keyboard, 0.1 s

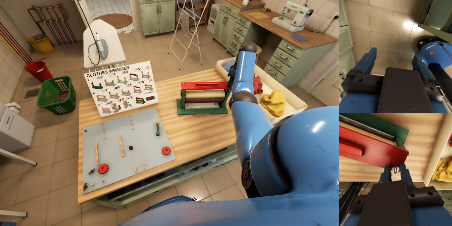R 381 580 661, 0 100 0, 85 0 53, 27. L -729 782 -36, 0 100 0, 94 0 35, 94. Base. Head -21 52. Camera 1624, 0 79 61, 100 0 0

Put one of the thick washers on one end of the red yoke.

R> a3 r13 s1 i1 z3
